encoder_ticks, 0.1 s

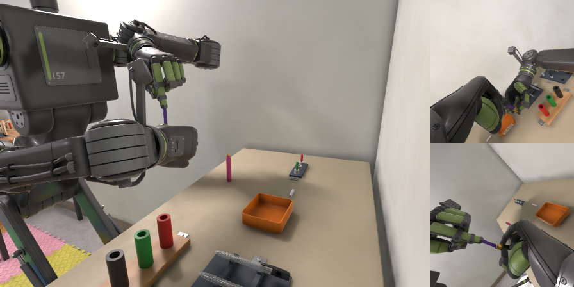R joints 41 15 -20 66 103 -97 17, 453 -47 973, -80 59 -12, 60 77 -23, 0, tips 11 37 105, 20 55 108, 6 45 63, -10 43 56, -22 41 51. L joints 84 23 -84 125 31 -84 81, 447 -44 1036, 31 -15 -94, -87 35 -35, 0, tips 21 -44 80, 17 -50 125, 6 -44 74, -10 -40 67, -23 -39 60. Torso joints 417. Base. Camera 786 -435 1087, -47 84 -27, 88 48 -4
2515,2223,1818,2802,3218,942,2244,0,11,37,105,20,55,108,6,45,63,-10,43,56,-22,41,51,3003,2310,1089,3475,2400,1093,2965,0,21,-44,80,17,-50,125,6,-44,74,-10,-40,67,-23,-39,60,417,0,0,2048

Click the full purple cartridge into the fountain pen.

2515,2226,1817,2807,3216,944,2250,0,17,52,96,22,39,98,7,44,63,-10,43,56,-21,41,51,3009,2308,1096,3476,2412,1087,2962,0,21,-44,80,16,-54,126,6,-44,75,-10,-40,67,-22,-39,61,417,0,0,2048
